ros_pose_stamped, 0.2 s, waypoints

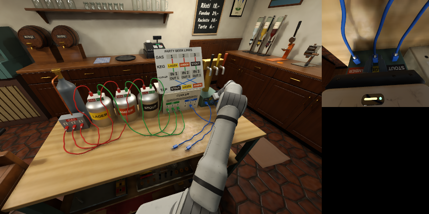R 676 -495 858, 50 2 -87, -4 100 0, 15. Base. Camera 8 129 1396, 78 -20 -60, -24 -97 0
pose: {position: {x: 0.6762, y: -0.4952, z: 0.8576}, orientation: {x: -0.017, y: 0.966, z: 0.004, w: 0.257}}
gripper: {position: 0.0148}
base: {forward: 0.0000, left: 0.0000, turn_left: 0.000}

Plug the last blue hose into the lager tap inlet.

pose: {position: {x: 0.6765, y: -0.4943, z: 0.8573}, orientation: {x: -0.019, y: 0.966, z: 0.005, w: 0.258}}
gripper: {position: 0.0000}
base: {forward: 0.0001, left: 0.0000, turn_left: 0.000}
